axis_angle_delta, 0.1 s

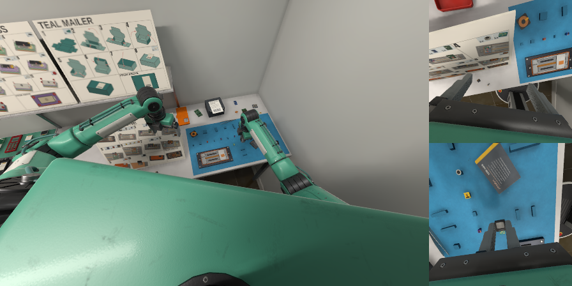R 601 -87 63, 1 0 -100, -93 -36 -1, 20. L 462 303 250, 0 0 -100, 0 -100 0, 110. Base. Head 9 61. Camera 120 12 829, 48 8 -87, 16 -99 0

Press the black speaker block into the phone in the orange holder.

right position: -2.8 5.0 0.0; rotation: 0.61 0.17 0.77 0.5; gripper: 0.0
left position: 0.0 0.0 0.0; rotation: 1.00 0.06 -0.01 0.1
base: 0.0 0.0 0.0
